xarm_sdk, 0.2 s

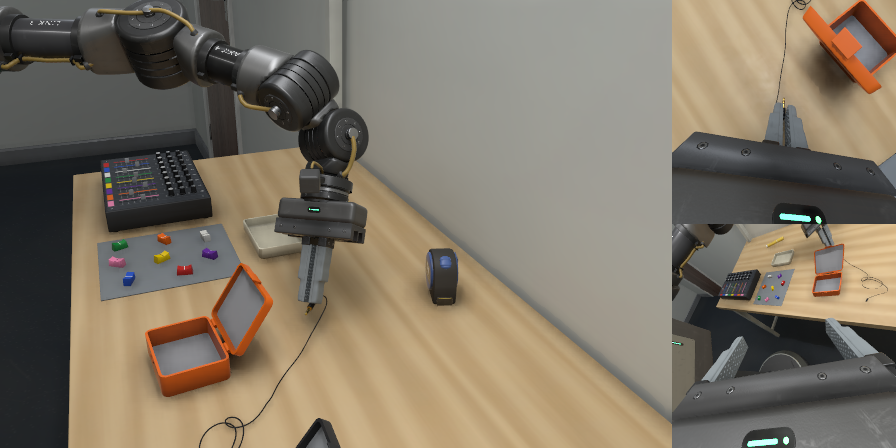R 451 -118 1078, 6 81 -58, 93 -26 -28, 110. L 721 256 847, 9 -54 -84, -99 2 -11, 5. Camera 1036 -354 1276, -37 82 -43, 91 41 -1
right.set_servo_cartesian([450.5, -118.1, 1077.8, -154.6, -49.9, 54.3])
right.set_gripper_position(850)
left.set_servo_cartesian([721.2, 256.3, 847.4, -172.3, -32.3, -95.0])
left.set_gripper_position(41)

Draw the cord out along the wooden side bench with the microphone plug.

right.set_servo_cartesian([450.4, -118.2, 1077.7, -154.7, -50.0, 54.3])
left.set_servo_cartesian([725.2, 284.7, 848.7, -173.3, -30.1, -84.9])
left.set_gripper_position(0)
